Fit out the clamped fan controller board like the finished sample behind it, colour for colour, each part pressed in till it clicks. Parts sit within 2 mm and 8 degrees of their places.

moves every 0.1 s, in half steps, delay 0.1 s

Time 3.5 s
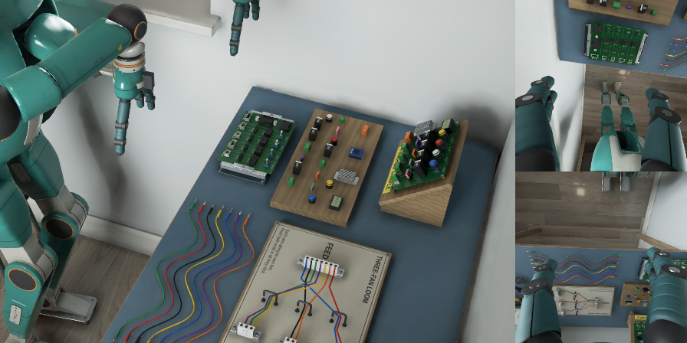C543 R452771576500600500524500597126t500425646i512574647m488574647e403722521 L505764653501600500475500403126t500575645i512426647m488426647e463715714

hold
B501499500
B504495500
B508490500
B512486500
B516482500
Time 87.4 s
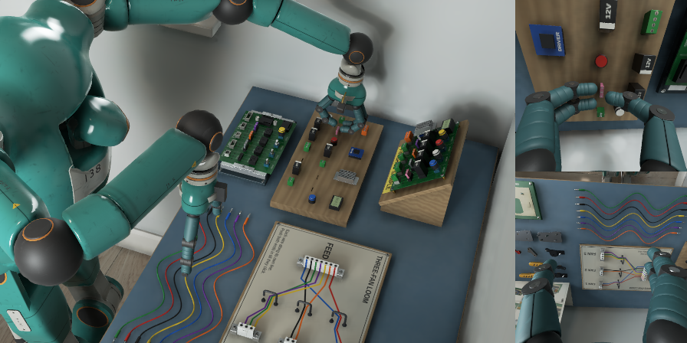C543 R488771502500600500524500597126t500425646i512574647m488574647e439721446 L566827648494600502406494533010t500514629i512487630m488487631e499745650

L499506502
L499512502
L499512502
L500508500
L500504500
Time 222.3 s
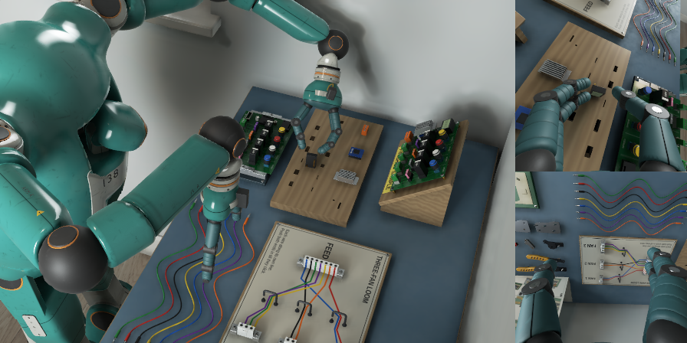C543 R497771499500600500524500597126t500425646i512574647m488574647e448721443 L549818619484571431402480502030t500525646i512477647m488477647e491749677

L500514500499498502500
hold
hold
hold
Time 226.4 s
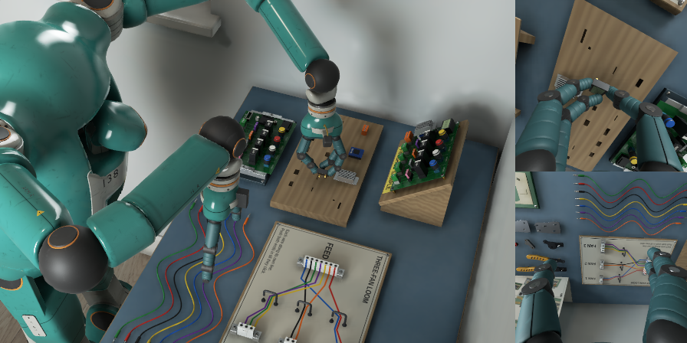C543 R497771499500600500524500597126t500425646i512574647m488574647e448722443 L553821603510599490401510495009t500514645i512481647m488495643e502733661

L511502458536500486500
L510504459535500488500
L509506461535500488500
L508506463535500488500
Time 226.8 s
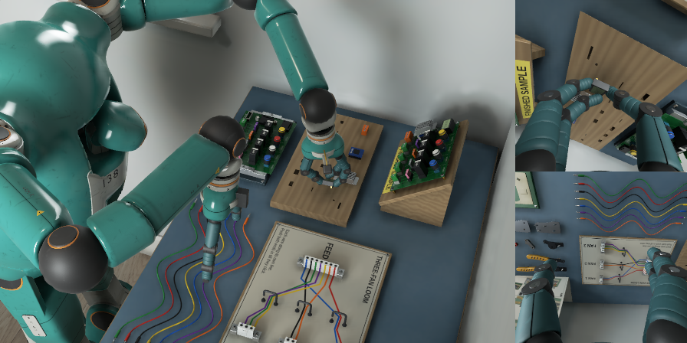C543 R497771499500600500524500597126t500425646i512574647m488574647e448721443 L556821594520597516402521498009t500514645i512481647m488495643e509733643

L508506463537500489500
L508506467537500489500e505514398
L506508471537500489500
L504508477535500488500
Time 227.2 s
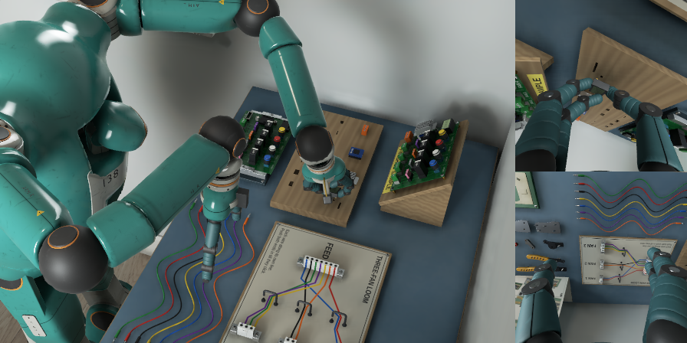C543 R497771499500600500524500597126t500425646i512574647m488574647e448721443 L557822587528587541404528505009t500514645i512481647m488495643e512736622

L504512481534500490500
L503514488526500492500
L500516493516500496500
L500512500508500498500
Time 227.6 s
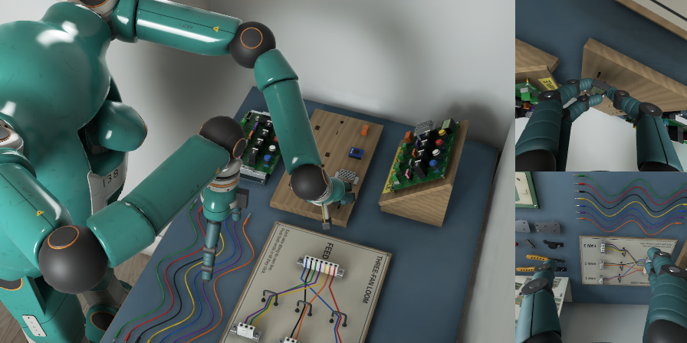C543 R497771499500600500524500597126t500425646i512574647m488574647e448722443 L558824583533573560406533512009t500514645i512481647m488495643e509743605

L500504500
Lt500489496i500520492
hold
Lt500490496i500519493m500501500
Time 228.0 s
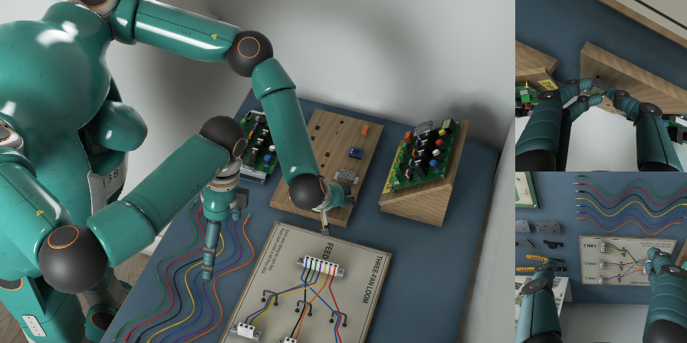C543 R497771499500600500524500597126t500425646i512574647m488574647e448721443 L558826583534570563407533513009t500515645i512481647m488495643e509745602

L501502498499496502500
L501504498497494505500
L500506500
L502504501499498502500
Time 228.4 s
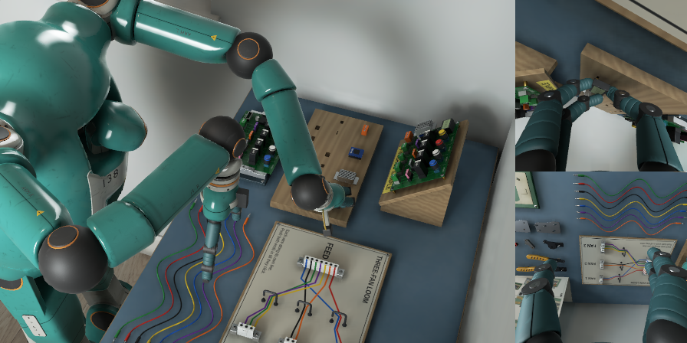C543 R497771499500600500524500597126t500425646i512574647m488574647e448721443 L559826583531571563406532511009t500515645i512481647m488496643e508746602

L500506500
L500506500
hold
L500506500
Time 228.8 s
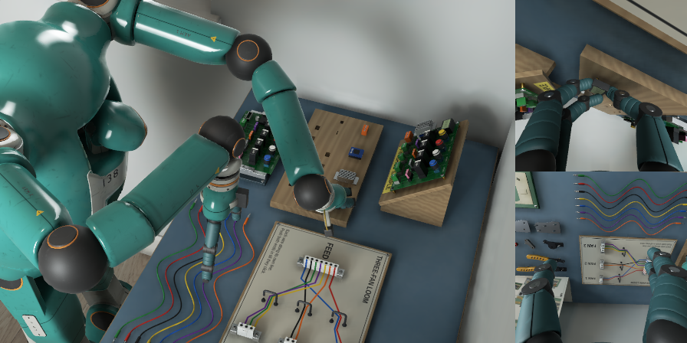C543 R497771499500600500524500597126t500425646i512574647m488574647e448721443 L559827583530572563406531510009t500515645i512481647m488496643e508747602

L500506500500500500500
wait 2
L500504500
L500502500
Li500520492m500501499
Lt500493497i500515494
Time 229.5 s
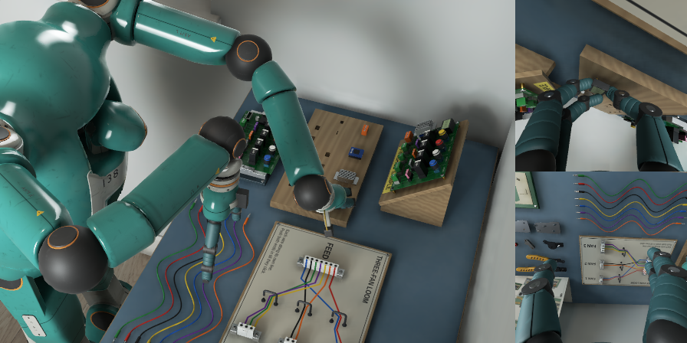C543 R497771499500600500524500597126t500425646i512574647m488574647e448722443 L559827583530572563405531510009t500514645i512481647m488496643e508747601

Lt500497499i500505498m500501500
Lt500501500i500499500m500499501
Lt500502500i500498500m500497501
Lt500504500i500498500m500495501
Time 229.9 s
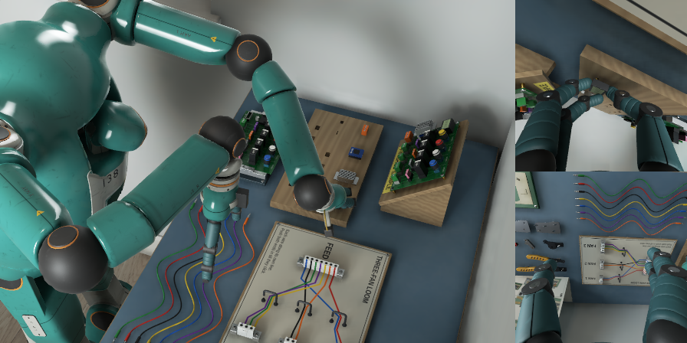C543 R497771499500600500524500597126t500425646i512574647m488574647e448722443 L559827583530572563406531510010t500515644i512479647m488496643e508747602

Lt500505500i500497499m500494500
Lt500509501i500496499m500487502
Lt500510502i500498500m500487503
Lt500511502i500501500m500489503
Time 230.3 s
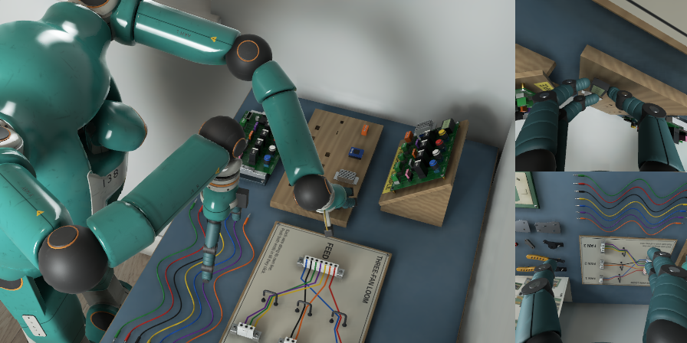C543 R497771499500600500524500597126t500425646i512574647m488574647e448721443 L559827583530572563406532510019t500518644i512476647m488487644e508747602

Lt500511502m500493502
Lt500511503
hold
Lt500510503
Lt500510503
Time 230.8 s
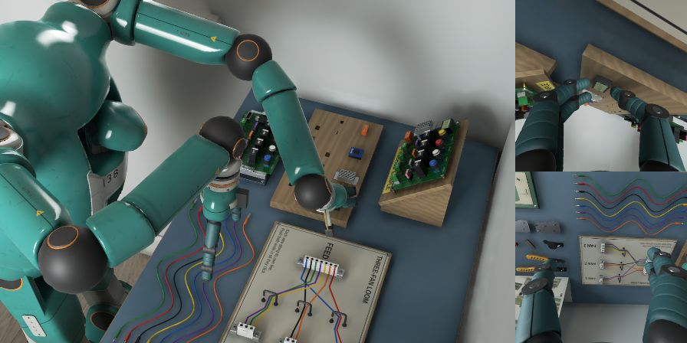C543 R497771499500600500524500597126t500425646i512574647m488574647e448721443 L559826583530572563406532510027t500522644i512477647m488478646e508746601

Lt500511503m500499500
L496504502
L496494502
L496484502501500503500t500512502i500499500m500498500
L499474502500508507500
L503468499502518515500t500498499
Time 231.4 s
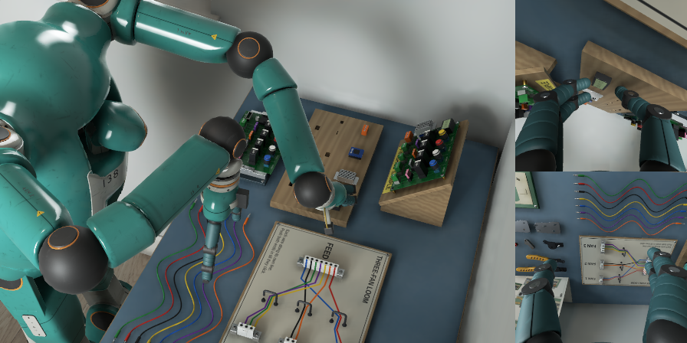C543 R497771499500600500524500597126t500425646i512574647m488574647e448722443 L558825583530572563405530510037t500531647i512477647m488477646e509745602

L502478501505532531500t500492499
L502492501506548545500t500492499e505476519
L503496502504558551500t500495499e506476525
L502496504505564554500
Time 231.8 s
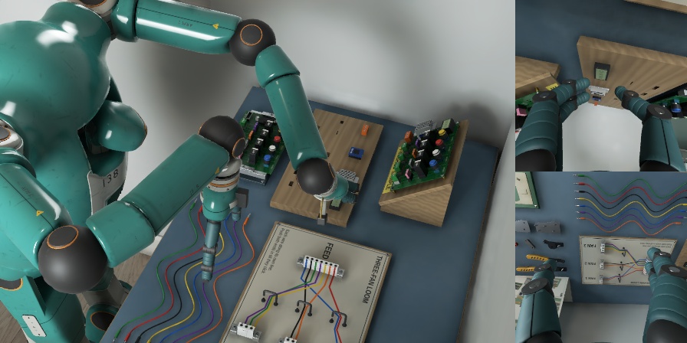C543 R497771499500600500524500597126t500425646i512574647m488574647e448722443 L559820583528576558406510533034t500528646i512476647m488476647e510740606

L501498503504568551500
L501498503503570550500t500499500
L502500504504572549500
L504500505503572546500e501490526
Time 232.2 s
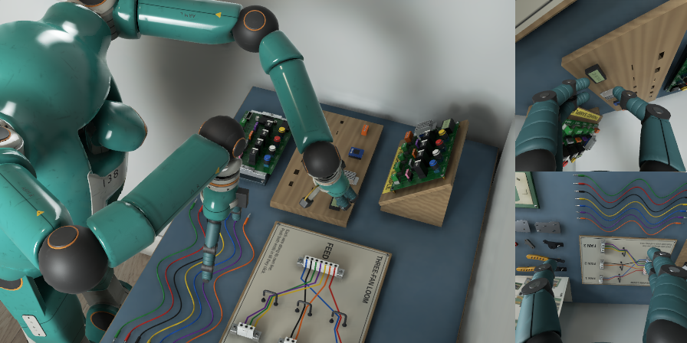C543 R497771499500600500524500597126t500425646i512574647m488574647e448721443 L559819583524585548436477573032t500526646i512476647m488476647e511736613

L502502504500574544500
L503502502499574541500
L502504504498576538500
L502504504497578536500e502498529
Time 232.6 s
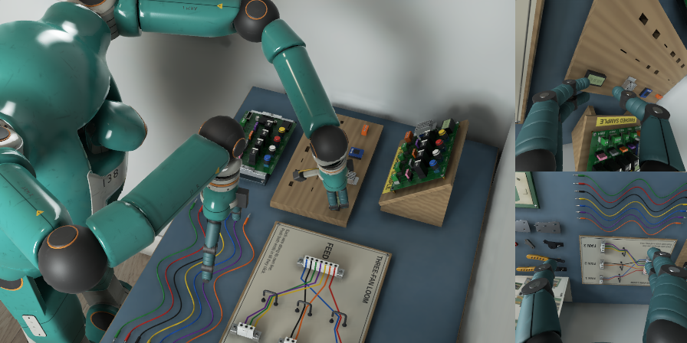C543 R497771499500600500524500597126t500425646i512574647m488574647e448721443 L560819584519591537494464593032t500525646i512476647m488476647e512735619

L502504504496580535500
L502504504495580532500
L502504504494580526500
L502506504492582525500e499504525
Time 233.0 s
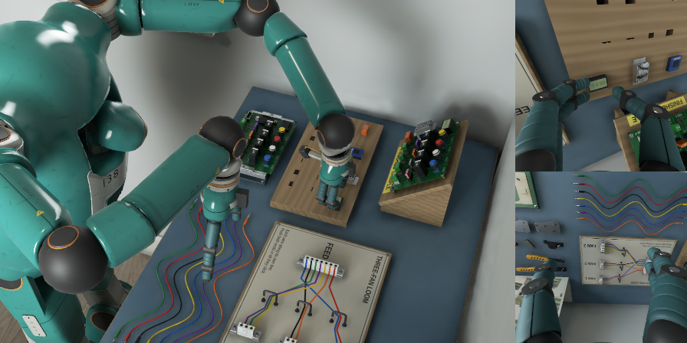C543 R497771499500600500524500597126t500425646i512574647m488574647e448722443 L560820584513596525555472579032t500525646i512476647m488476647e512735625

L502506504493582524500
L503506502492582521500
L502508504489582519500
L502508504486582515500
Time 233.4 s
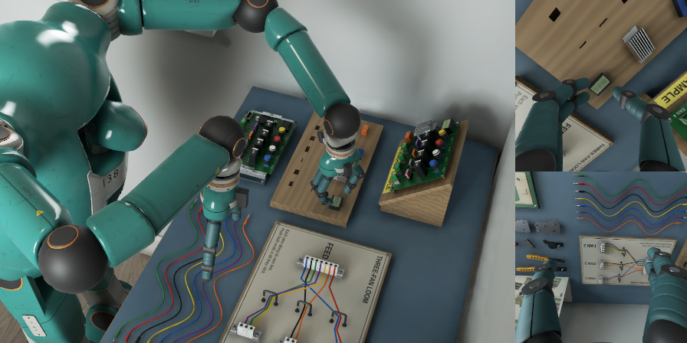C543 R497771499500600500524500597126t500425646i512574647m488574647e448721443 L561822585508599513594488533032t500525646i512476647m488476647e511737631

L501506503488572512500e499508518
L502506501490558508500
L503506499492544505500
L500506500495528501500
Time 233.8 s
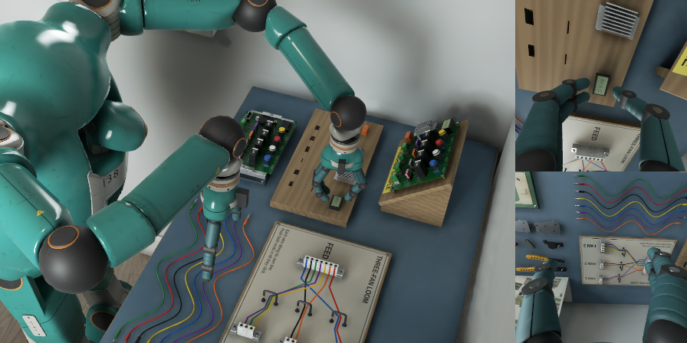C543 R497771499500600500524500597126t500425646i512574647m488574647e448722443 L561823585502600502598498481032t500525646i512476647m488476647e511740635

L500504500497514501500
hold
L500500500
hold
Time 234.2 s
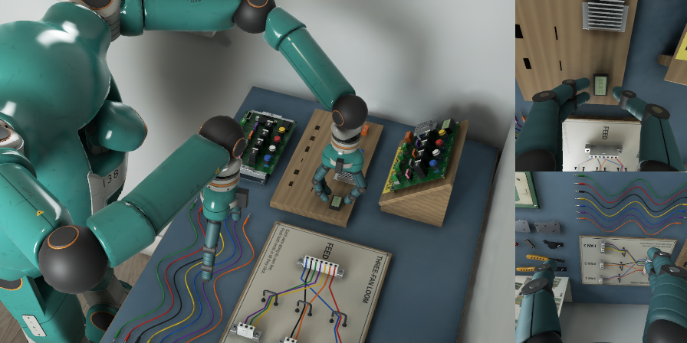C543 R497771499500600500524500597126t500425646i512574647m488574647e448722443 L561824585501600499595498468032t500525646i512476647m488476647e511741636

L499502502
L499510502500498500500
L499518502500496500500
L499518502500496500500
L500512500t500495500i500505500m500504500
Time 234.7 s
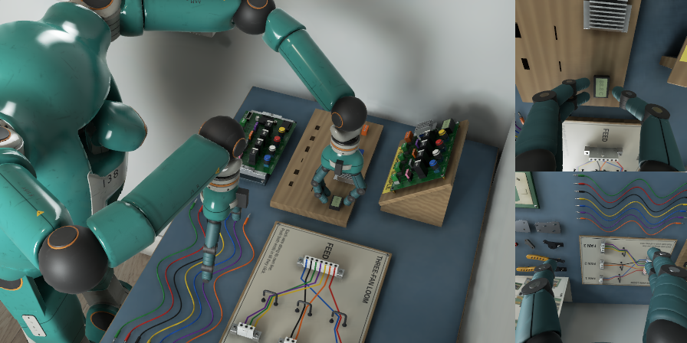C543 R497771499500600500524500597126t500425646i512574647m488574647e448722443 L561826585501600499595499469032t500525646i512476647m488476647e511742636

Lm500505500
Lt500494500i500505500
Lt500494500i500506500m500505500
L500502500t500497500i500506500m500505500
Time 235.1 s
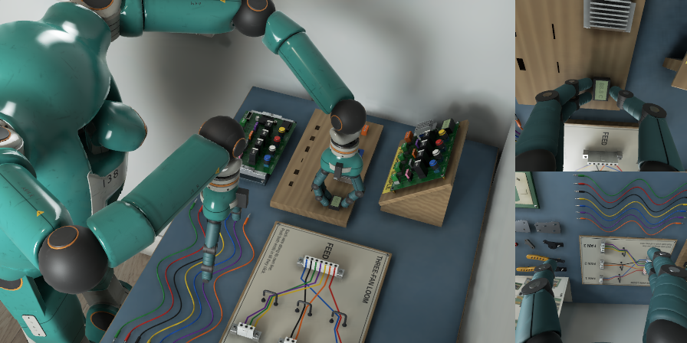C543 R497771499500600500524500597126t500425646i512574647m488574647e448722443 L561827585501600499595498470023t500520646i512480647m488480647e511743636

Lt500500499i500502500m500501500
Lt500485494i500511496m500510496
Lt500471485i500521491m500520491
Lt500462477i500529485m500528486
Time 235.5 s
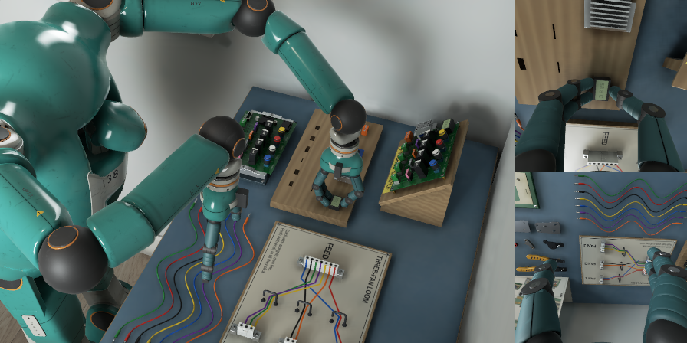C543 R497771499500600500524500597126t500425646i512574647m488574647e448722443 L561827585501600499595499470020t500519646i512482647m488482647e511743636

Lt500466480i500527487m500526488
Lt500472485i500523490m500522490
L500500500t500476488i500520492m500519492
L500496500t500478490i500518493m500517493
L500492500t500480491i500516494m500516494
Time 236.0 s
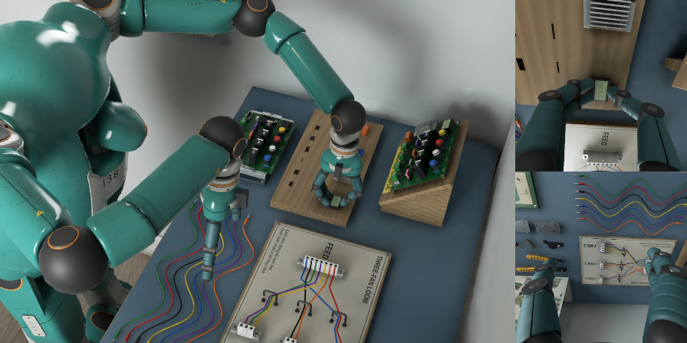C543 R497771499500600500524500597126t500425646i512574647m488574647e448722443 L561827585501600499595498470017t500517645i512483646m488482646e511743636

L500488500t500481492i500515494m500515494
L500486500t500482493m500514495
L500490500t500483493i500514494
Li500514495m500513495
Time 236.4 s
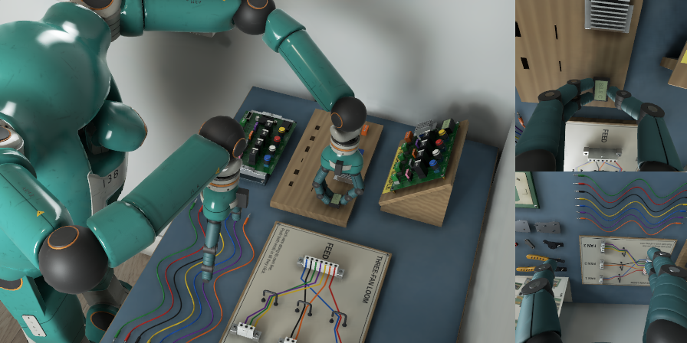C543 R497771499500600500524500597126t500425646i512574647m488574647e448722443 L561825585501600499595498470018t500517645i512482647m488482646e511742636

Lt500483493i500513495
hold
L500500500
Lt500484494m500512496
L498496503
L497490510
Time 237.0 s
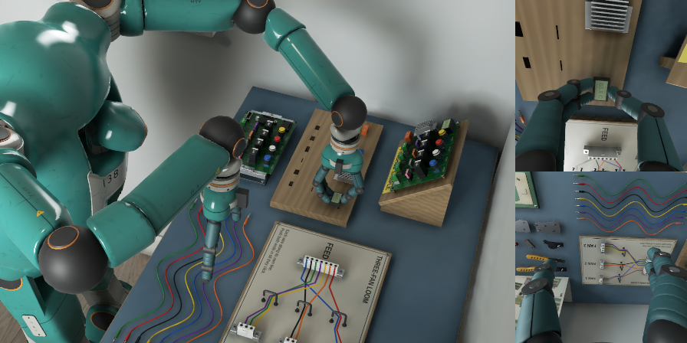C543 R497771499500600500524500597126t500425646i512574647m488574647e448722443 L561824585501600499595498470018t500518645i512482646m488482646e511742636

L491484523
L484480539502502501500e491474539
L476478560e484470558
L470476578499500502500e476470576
